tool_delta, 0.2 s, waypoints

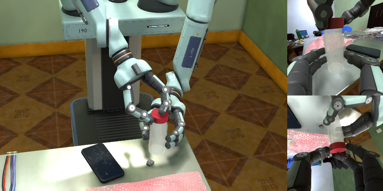R 65 707 940, 54 66 -52, 79 -18 59, 30, tips 0 -27 175, 15 42 179, -15 11 172. L 76 804 949, -27 13 -95, -96 1 28, 48, tips 0 35 177, 15 -35 179, -15 -35 179. Camera 853, 2 57 82, 100 -4 0

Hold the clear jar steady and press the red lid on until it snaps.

R499500500500500500502t500499500i500500500m500502500 L500500500500500500502t500501500i500499500m500499500
